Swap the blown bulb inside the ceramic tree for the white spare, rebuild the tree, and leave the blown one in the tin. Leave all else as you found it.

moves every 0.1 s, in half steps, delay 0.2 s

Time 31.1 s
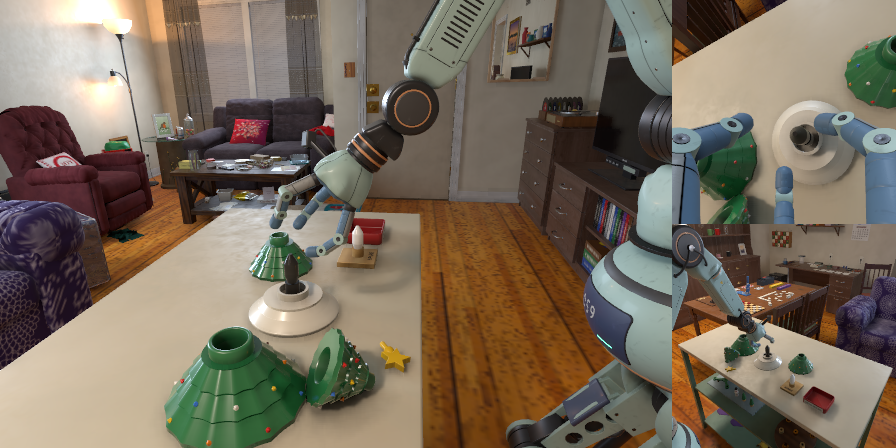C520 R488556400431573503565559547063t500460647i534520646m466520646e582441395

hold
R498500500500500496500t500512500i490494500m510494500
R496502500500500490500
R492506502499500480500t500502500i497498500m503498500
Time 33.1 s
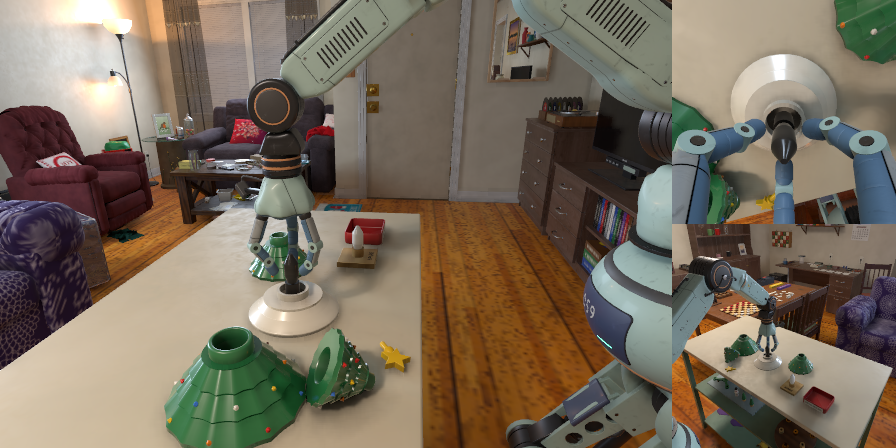C520 R484572400500600500589500545040t500472647i524514646m476514647e557464396

hold
R500502500500520500500t500505500i496498500m505497500
R500504498500538500500
R500502498500530500500t500505500i496498500m505497500
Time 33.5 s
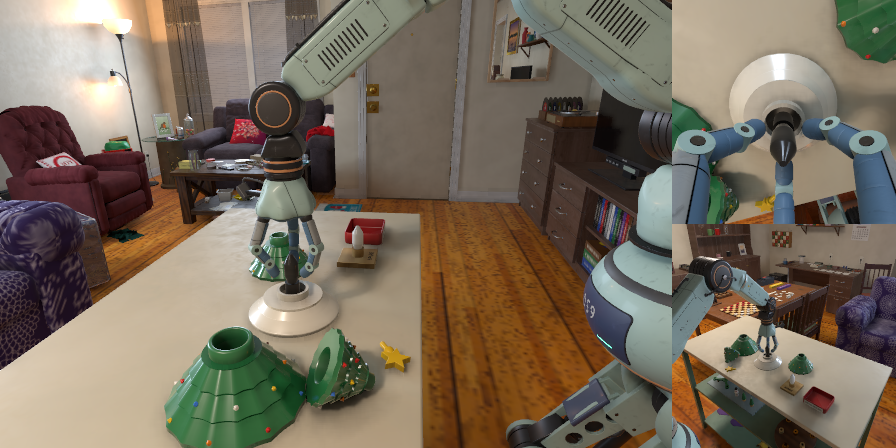C520 R484572400500600500592500540038t500473647i524513646m477514647e557463396

Rt500505500i496498500m505497500
R500500500t500505500i496498500m505497500
Rt500505500i496498500m505497500
Rt500505500i496498500m505497500
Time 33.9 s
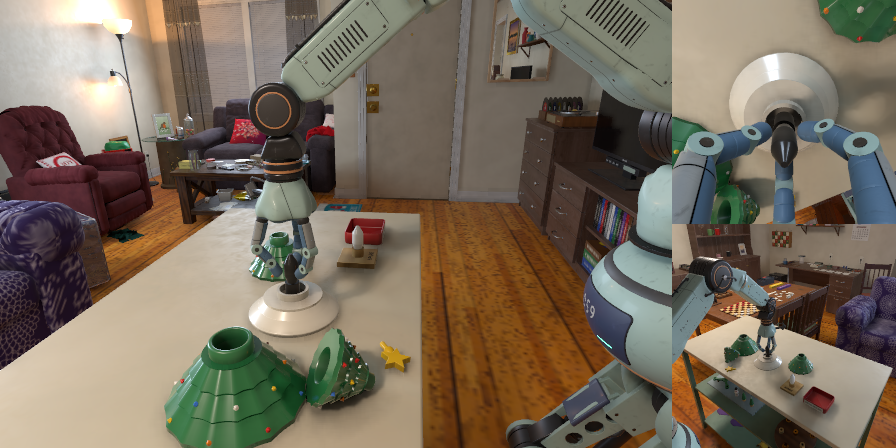C520 R484572400500600500596500527027t500479647i519511647m482511647e557464396

Rt500501500i496497500m501499499
Ri498499500
R500504500t500507497i493496496m510494495
R500504500t500513494i487493492m516490491
R500504500500492500500t500513494i486492492m517490491
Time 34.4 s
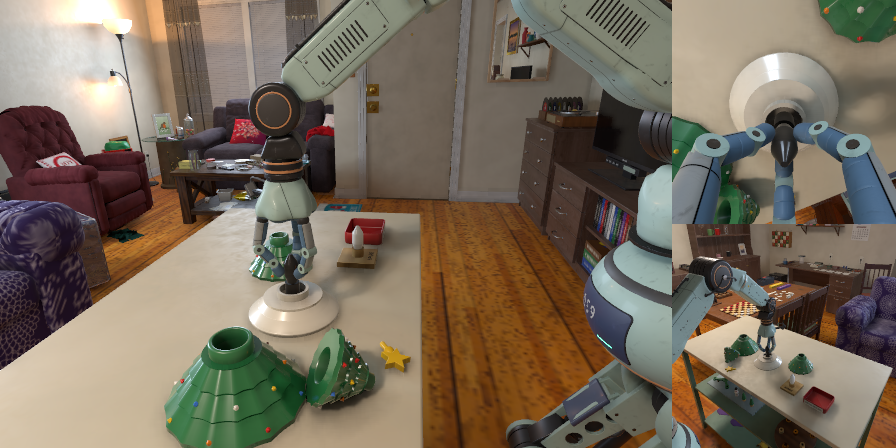C520 R484572400500600500596500527021t500482647i516509647m484510647e557464396

R500504500500456500500i487492493
R500502500500416500500t500513494i486491492m517490491
R500502500500396500500t500514493i486489491m520490489
R500502500500392500500t500516492i486486490m523493488
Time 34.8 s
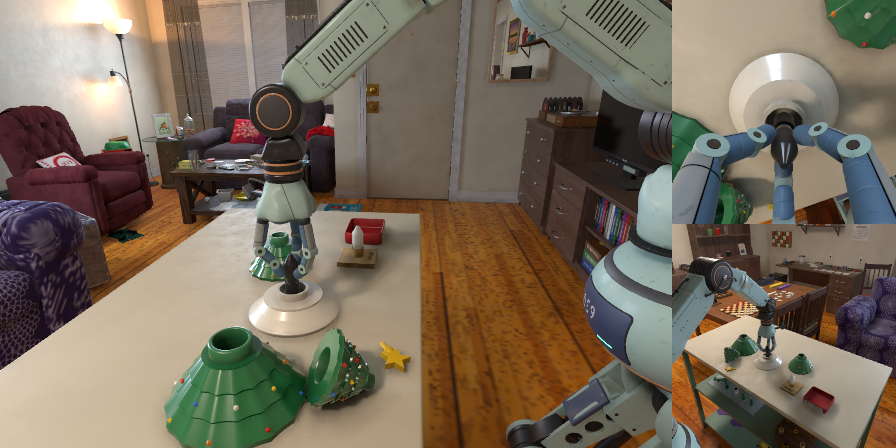C520 R484573400500600500592500540018t500483646i514510646m484508647e557464396

R500500500500392498500i487483490m525495488
R500500500500392498500t500516492m526495487
R500500500500390500500
R500500502498394500500
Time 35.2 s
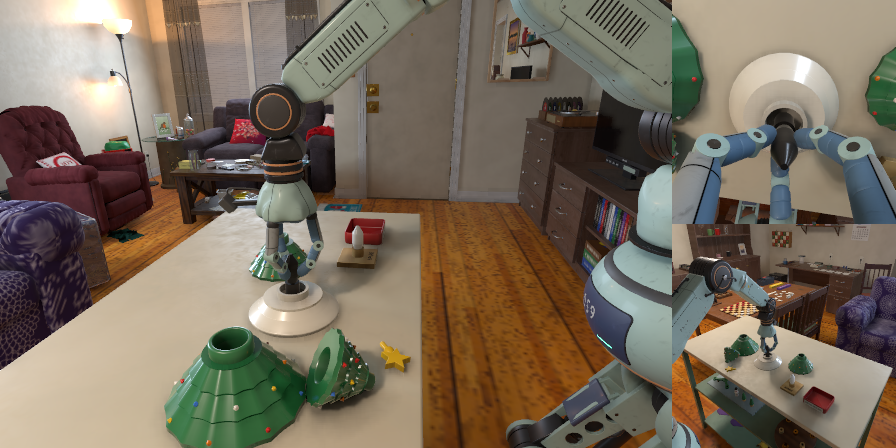C520 R484573400500600500537500593017t500484646i513511645m484505646e557464396

R498500500498394500500i483485489m522493488
R498500500500394500500
R498500500500394500500
R498500500500394500500
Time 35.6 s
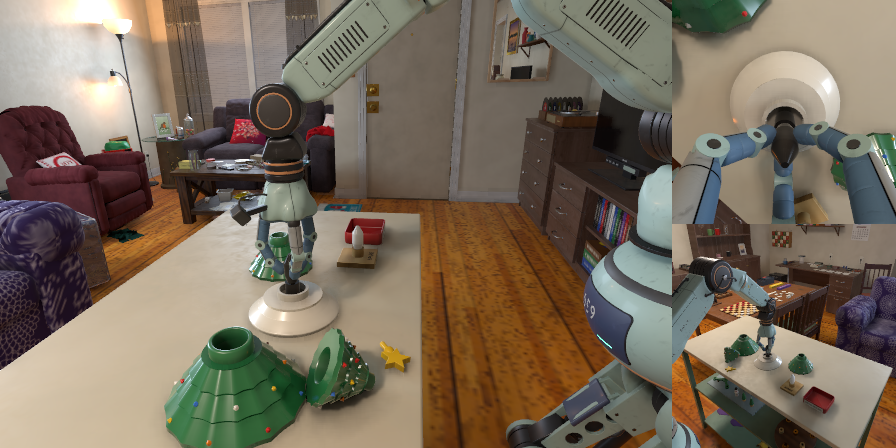C520 R484573400500600500457500591017t500484646i515509646m486507646e557464396

R498500498500392500500
R498500498500394498500
R498500498498394498500
R498500498498392498500i483485488m522493488
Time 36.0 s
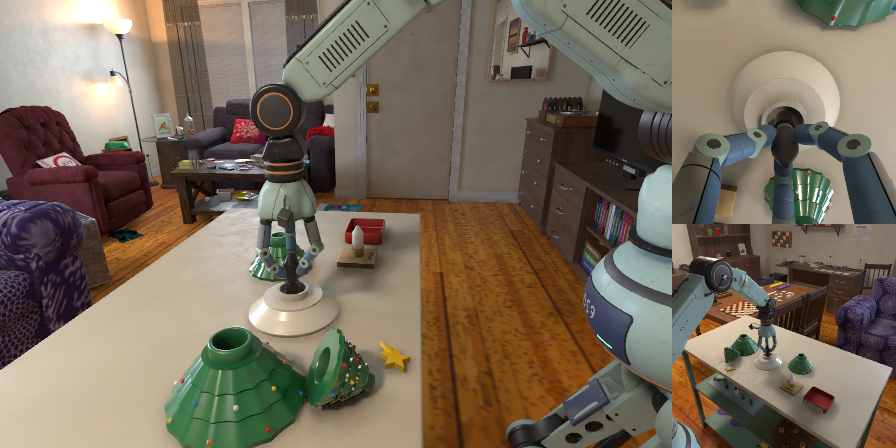C520 R484573400500600500403500523017t500484646i515509646m486507646e557464396

R500500498500392500500
R500500498500394500500
R500498498500394500500
R502498498500394500500
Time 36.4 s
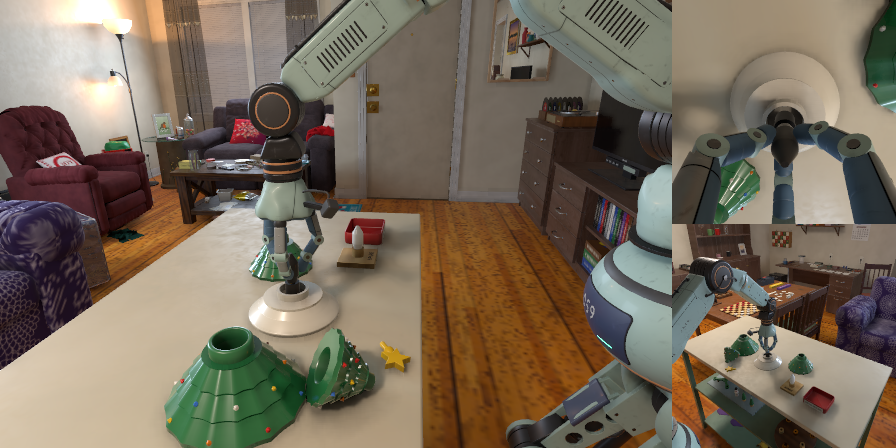C520 R484573400500600500411500454017t500483646i516509646m486507646e557464396

R502498498500392498500
R502498498500394498500
R502498498500394500500
R504498500500394500500i482485488m521493489
